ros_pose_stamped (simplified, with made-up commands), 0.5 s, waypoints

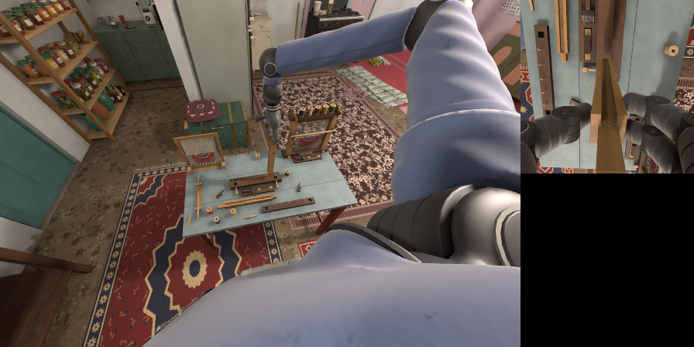R 719 -365 380, -1 -8 -100, 98 -22 1, 27, tips 0 -25 176, 15 24 178, -15 24 177. Base. Head -23 53. Camera 125 -37 997, 54 -23 -81, -40 -92 0
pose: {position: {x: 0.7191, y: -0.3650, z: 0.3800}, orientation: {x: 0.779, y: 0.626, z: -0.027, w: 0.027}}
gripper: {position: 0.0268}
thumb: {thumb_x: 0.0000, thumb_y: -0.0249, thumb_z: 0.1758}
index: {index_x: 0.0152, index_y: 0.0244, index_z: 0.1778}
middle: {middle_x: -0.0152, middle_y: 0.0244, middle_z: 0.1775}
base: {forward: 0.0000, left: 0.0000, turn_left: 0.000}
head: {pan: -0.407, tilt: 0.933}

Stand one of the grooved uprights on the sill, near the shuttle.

pose: {position: {x: 0.7065, y: -0.3888, z: 0.3747}, orientation: {x: 0.779, y: 0.626, z: -0.032, w: 0.030}}
gripper: {position: 0.0123}
thumb: {thumb_x: 0.0000, thumb_y: -0.0117, thumb_z: 0.1711}
index: {index_x: 0.0152, index_y: 0.0138, index_z: 0.1747}
middle: {middle_x: -0.0152, middle_y: 0.0152, middle_z: 0.1749}
head: {pan: -0.405, tilt: 0.933}
